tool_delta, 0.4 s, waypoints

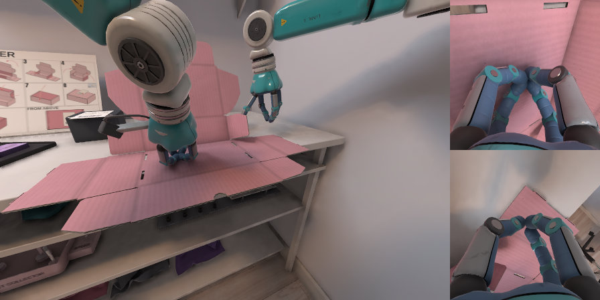R 133 88 453, 23 97 7, 28 0 -96, 4, tips 0 -8 123, 9 0 124, 0 9 123, -94 0 110. L -103 142 302, -15 83 53, -90 -34 28, 1, tips 0 9 122, 5 0 117, 0 -5 117, -9 0 120. Base. Head -21 23. Camera 953, 0 39 92, 100 0 0

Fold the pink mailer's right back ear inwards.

R448542485488501543499t500500500i499500500m500499500r494500495 L509495513500502500506t500499500i507500504m500494504r498500501 B500500500
